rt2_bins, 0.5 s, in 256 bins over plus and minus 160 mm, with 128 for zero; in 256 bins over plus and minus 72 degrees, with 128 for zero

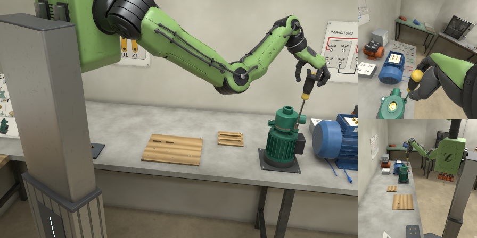R 614 -506 381, 24 6 -97, 21 -98 -1, 56, tips 15 11 124, 23 82 125, 7 82 125, -10 40 66. Base. Camera -530 -760 767, 72 52 -46, 60 -80 2

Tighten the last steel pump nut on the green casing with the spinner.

0 129 127 128 127 130 132 127 128 132 128 128 124 128 128 124 128 128 128 128 128 128 128
